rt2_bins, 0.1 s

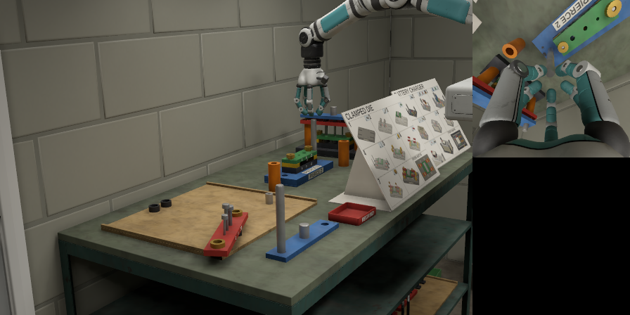R 747 -221 204, 0 0 -100, 100 0 0, 34, tips 0 -25 147, 24 -8 146, 15 20 146, -15 21 146, -24 -8 146. Base. Camera -250 1588 544, 58 -78 -23, -81 -59 -4

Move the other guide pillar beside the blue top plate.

0 127 128 124 129 127 128 200 128 128 128 128 128 128 128 128 128 128 128 128 128 128 128 128 128 128
